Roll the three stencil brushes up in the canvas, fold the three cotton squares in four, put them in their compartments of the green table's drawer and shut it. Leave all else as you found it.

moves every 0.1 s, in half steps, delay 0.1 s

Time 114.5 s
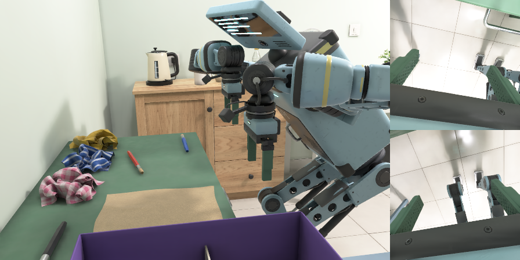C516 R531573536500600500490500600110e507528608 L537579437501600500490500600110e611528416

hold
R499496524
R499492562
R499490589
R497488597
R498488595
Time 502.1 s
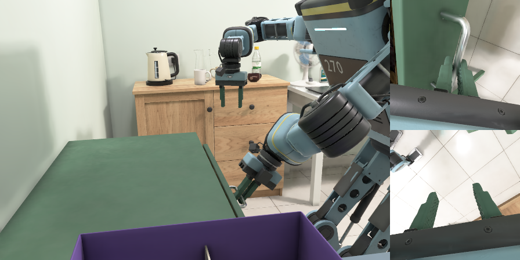C516 R535568563500600500407500536056e569499630 L527615466439579493578562510010e563541399

L460494497499502506500e489486505
L464494498
L468494498
L472494499
L474494499
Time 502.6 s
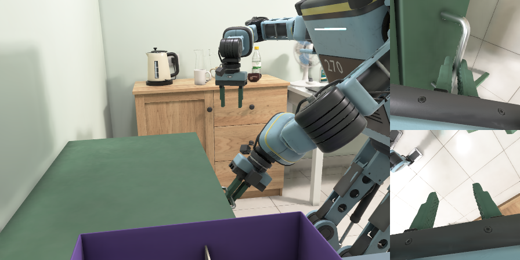C516 R535568563500600500407500536056e569498630 L520615465437578493577563509010e562539400

hold
hold
hold
L486496500
L484498500
L484498500
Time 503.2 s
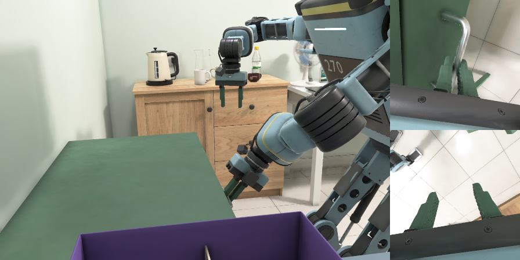C516 R535568563500600500407500536056e569498630 L518615465437578493577563509010e561539400

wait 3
L484498500
L482498500
hold
hold
L488500499
L494500499500500504510
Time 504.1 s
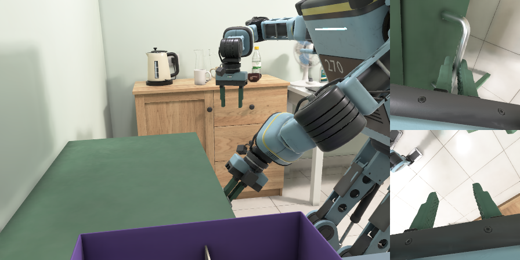C516 R535568563500600500407500536056e569498630 L518615465437577493577563509010e562539400

hold
L498502500
hold
L502500500500502500510
hold
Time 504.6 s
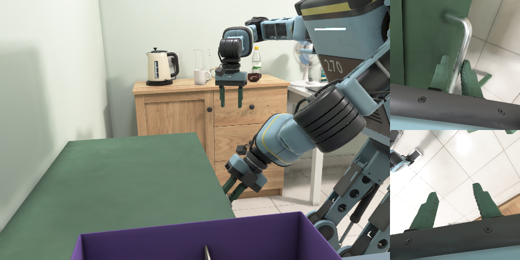C516 R535568563500600500407500536056e569498630 L517615465436577493576564509026e562539400

L504494500
L524474503
L544450505500500500510e495484487
L556432506e493478487
L560426505500498498510e496478485
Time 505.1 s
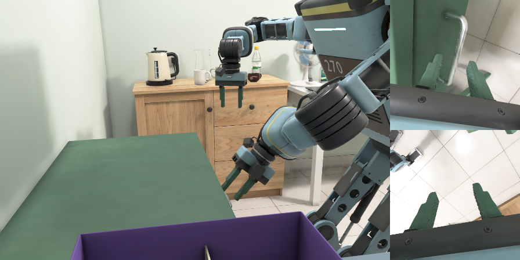C516 R535568563500600500407500536056e569499630 L524607466436577493576564509040e562537398

L556436488504492486500
L550452467509486475510
L547458459512484469500
L545458457512484469510
L547458459510484469500
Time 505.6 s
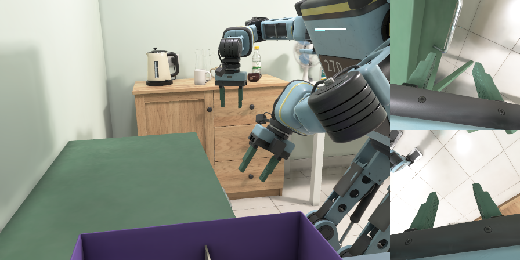C516 R535568563500600500407500536056e569499630 L538592460452587493585549520066e564531389

L547458461512484469510
L547458461512484469500e528460449
L544460463512486469500
L527474477506492481500
hold
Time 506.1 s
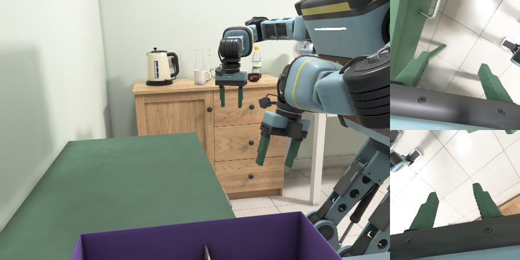C516 R535568563500600500407500536056e569498630 L551581449478598498591521536080e571521375

L500500500
hold
hold
hold
hold
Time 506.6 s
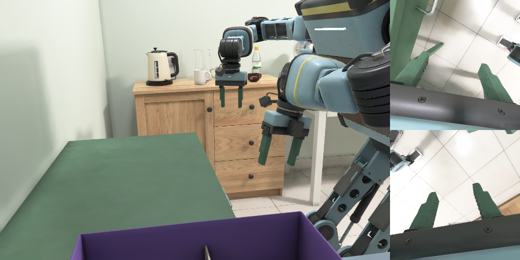C516 R535568563500600500407500536056e569498630 L551581449479598498591520536080e572520374

hold
hold
hold
hold
hold
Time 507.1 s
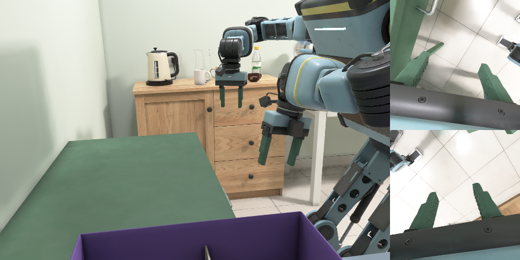C516 R535568563500600500407500536056e569498630 L551581449479598498591520536080e572520374

done
